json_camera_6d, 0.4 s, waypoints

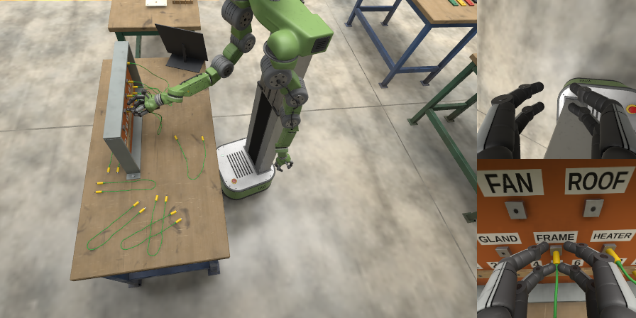R -561 -265 1345, -96 24 16, -14 -87 48, 21, tips 18 -19 147, 18 19 146, -18 9 143, -18 -9 142. L 317 52 1778, 21 48 85, -90 43 -2, 40, tips 18 28 147, 18 -28 147, -18 -28 147, -18 28 147. Base. Camera 2112, 8 -49 -87
{"right": {"position": [-0.561, -0.265, 1.345], "rotation": [-0.251, -0.433, -0.865, -0.140, -0.868, 0.476], "gripper": 0.021, "thumb": [0.018, -0.019, 0.147], "index": [0.018, 0.019, 0.146], "middle": [-0.018, 0.009, 0.143], "ring": [-0.018, -0.009, 0.142]}, "left": {"position": [0.317, 0.052, 1.778], "rotation": [0.374, 0.765, -0.524, -0.903, 0.430, -0.016], "gripper": 0.040, "thumb": [0.018, 0.028, 0.147], "index": [0.018, -0.028, 0.147], "middle": [-0.018, -0.028, 0.147], "ring": [-0.018, 0.028, 0.147]}, "base": [0.000, 0.000, 0.000]}

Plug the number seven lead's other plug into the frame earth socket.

{"right": {"position": [-0.565, -0.264, 1.344], "rotation": [-0.244, -0.436, -0.866, -0.141, -0.868, 0.477], "gripper": 0.021, "thumb": [0.018, -0.019, 0.147], "index": [0.018, 0.019, 0.146], "middle": [-0.018, -0.007, 0.135], "ring": [-0.018, 0.007, 0.135]}, "left": {"position": [0.315, 0.052, 1.777], "rotation": [0.374, 0.765, -0.525, -0.902, 0.431, -0.014], "gripper": 0.040, "thumb": [0.018, 0.028, 0.147], "index": [0.018, -0.028, 0.146], "middle": [-0.018, -0.028, 0.146], "ring": [-0.018, 0.028, 0.146]}, "base": [0.000, 0.000, 0.000]}
